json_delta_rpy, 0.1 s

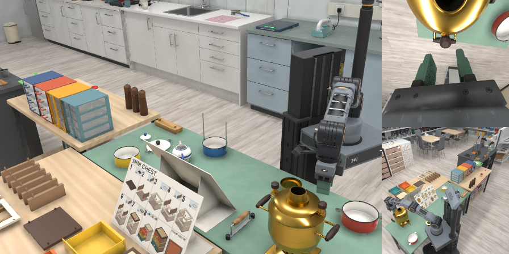R 443 -471 1076, 0 0 -100, -60 80 0, 39. Base. Camera 1193 -1242 1816, -82 36 -45, 42 90 -6

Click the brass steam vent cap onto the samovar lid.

{"base": {"forward": -0.8, "left": 0.0, "turn_left": 0.0}}
